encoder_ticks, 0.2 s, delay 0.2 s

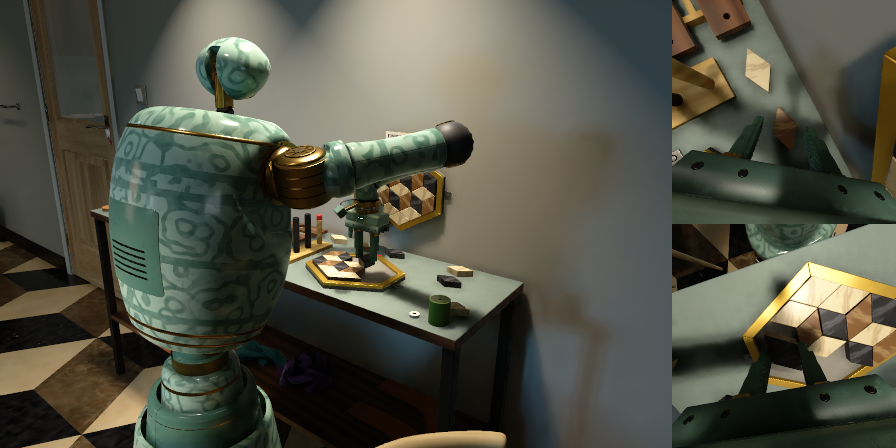R joints 116 35 -118 119 -113 79 -119, 433 -145 839, 0 0 -100, 5 100 0, 37. L joints 92 -5 -94 49 97 -106 -40, 636 26 815, 24 29 -93, 76 -65 0, 56. Torso joints 235. Base. Camera -583 -883 1305, 74 61 -29, 64 -77 0
3364,2449,701,3403,764,2950,700,37,3100,1987,975,2608,3149,846,1598,56,235,0,0,2048

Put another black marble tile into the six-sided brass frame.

3340,2440,688,3393,746,2928,683,29,3100,1988,974,2610,3147,847,1600,56,235,0,0,2048
